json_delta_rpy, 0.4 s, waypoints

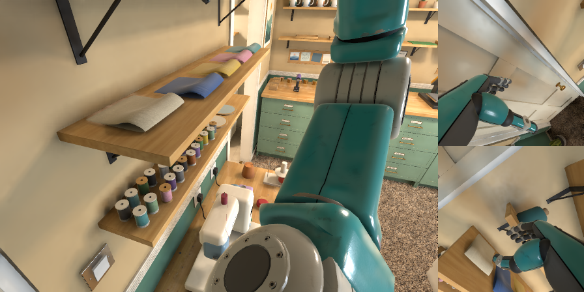R 164 -342 1781, 46 -7 -88, 88 -3 47, 35, tips 10 10 82, 14 54 83, 3 55 83, -8 57 80, -18 58 72. L 299 -39 1708, 0 0 -100, -100 0 0, 63, tips 10 8 81, 14 -69 82, 3 -70 83, -8 -70 80, -19 -69 68. Head -70 33. Camera 43 -89 1766, 28 -79 -54, -94 -34 0

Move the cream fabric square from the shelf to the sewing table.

{"right": {"position": {"x": 17.3, "y": -94.8, "z": 2.4}, "rotation": {"roll": -1.1, "pitch": -19.7, "yaw": -20.6}, "grip": 0.65, "thumb": {"thumb_x": 0.0, "thumb_y": -4.9, "thumb_z": 0.1}, "index": {"index_x": 0.0, "index_y": 1.9, "index_z": 0.0}, "middle": {"middle_x": 0.0, "middle_y": 0.6, "middle_z": 0.1}, "ring": {"ring_x": 0.0, "ring_y": -0.2, "ring_z": 0.0}, "little": {"little_x": 0.1, "little_y": -0.1, "little_z": 0.0}}, "left": {"position": {"x": -0.1, "y": -0.2, "z": 0.1}, "rotation": {"roll": 0.0, "pitch": -0.1, "yaw": 0.0}}}
